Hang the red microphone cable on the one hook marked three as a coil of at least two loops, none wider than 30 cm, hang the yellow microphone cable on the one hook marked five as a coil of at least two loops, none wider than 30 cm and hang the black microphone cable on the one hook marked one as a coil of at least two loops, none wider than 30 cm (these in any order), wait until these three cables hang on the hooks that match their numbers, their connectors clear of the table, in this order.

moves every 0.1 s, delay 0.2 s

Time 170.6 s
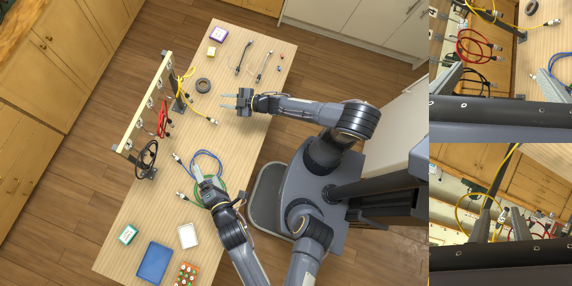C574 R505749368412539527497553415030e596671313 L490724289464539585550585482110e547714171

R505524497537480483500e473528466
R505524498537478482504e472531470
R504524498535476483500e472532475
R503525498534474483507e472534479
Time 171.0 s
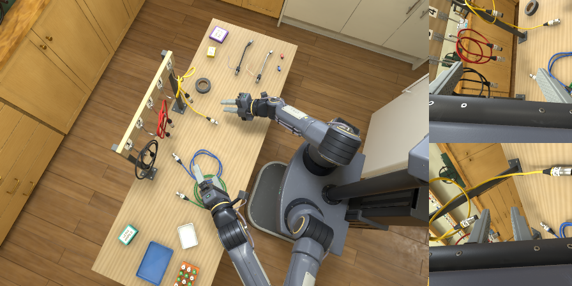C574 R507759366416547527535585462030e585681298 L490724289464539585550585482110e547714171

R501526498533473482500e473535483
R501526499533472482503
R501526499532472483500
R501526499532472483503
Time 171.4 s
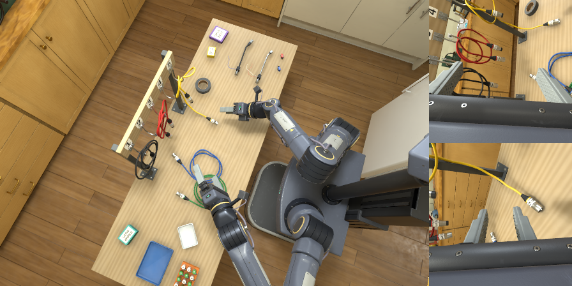C574 R508769365420556522560576524037e574695288 L490724289464539585550585482110e547714171

R501526499533472482500e484544483
R501524500531474483500e488544482
R501521500527477485500e492539485
R501516500521482488500e495532490
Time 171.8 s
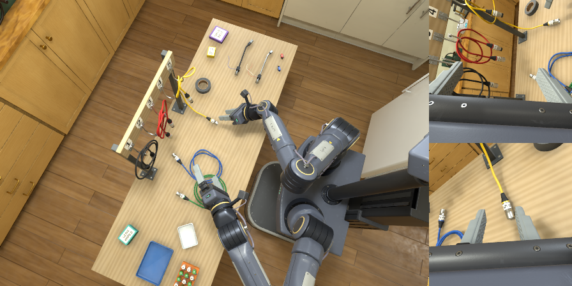C574 R508781364428567520554535577043e565712282 L490724289464539585550585482110e547713171

R502508501512490494500e498518493
R501502501504497499503
R501500500500500500500
hold
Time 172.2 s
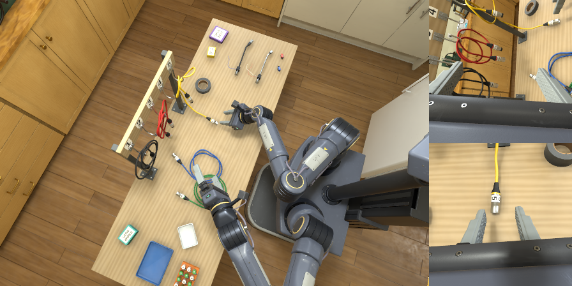C574 R508788364435572524534499594043e563725277 L490723289464539585550585482110e547713171

hold
hold
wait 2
R502499501
R502499502
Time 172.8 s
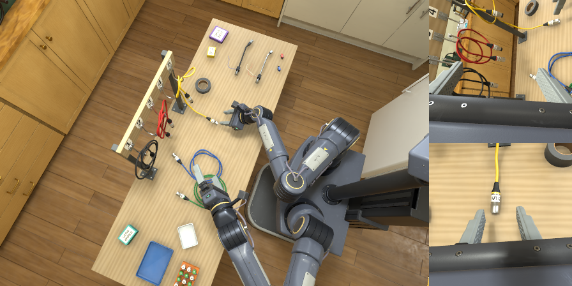C574 R507788364435572524534500594046e563725277 L490724289464539585550585482110e547713171

hold
hold
hold
R490509501500502500497
R480519502500504500495
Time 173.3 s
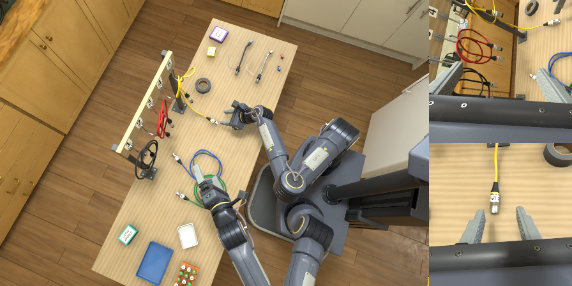C574 R508788364435572524534500594046e563725277 L490724289464539585550585482110e547713171

R475525503500505501500
R476524503500505501500
R479522503500504500500e491518506
R484517503500503500500e493516504
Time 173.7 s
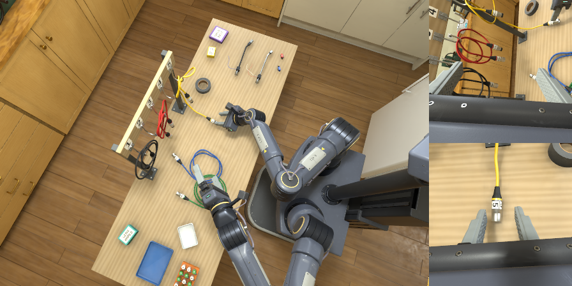C574 R500794365436572527539500592041e560729278 L490724289464539585550585482110e547713171

R490514503
R495510502
R498505502
hold
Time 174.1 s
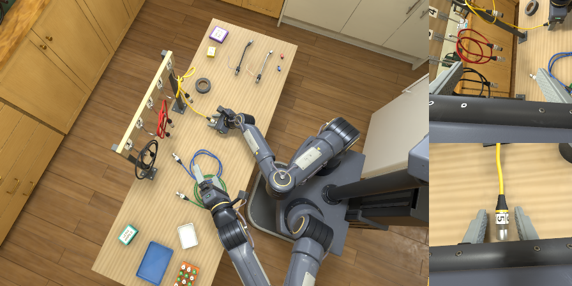C574 R493803366437572530543500590041e557736280 L490723289464539585550585482110e547713171

R500502501
R500502501500500500460
hold
hold
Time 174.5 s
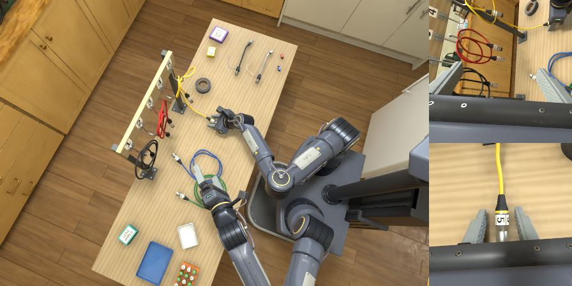C574 R492804366437572530543500590041e557736281 L490724289464539585550585482110e547713171

R501501502500501500500
hold
hold
hold
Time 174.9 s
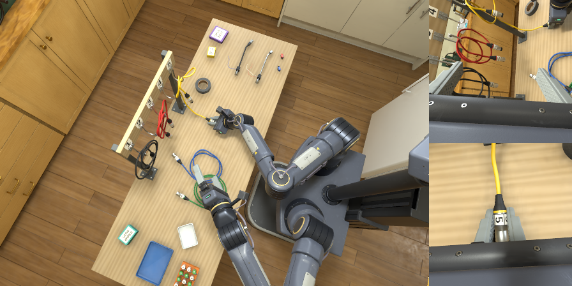C574 R492804366437572529543501590018e557736281 L490724289464539585550585482110e547713171

hold
R502489502
R504477501501501501500
R508465496502502503500
R513459490502504504500e523477481
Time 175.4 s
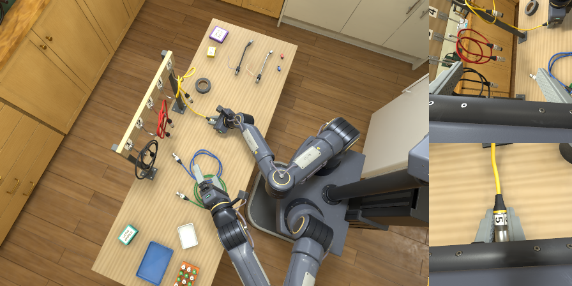C574 R492801367437572530543500590018e557735281 L490724289464539585550585482110e547713171

R513456486501508503500e529470481
R511455483498511501500e532464484
R505457483495513498500e528469489
R500460484492515495500e519481493
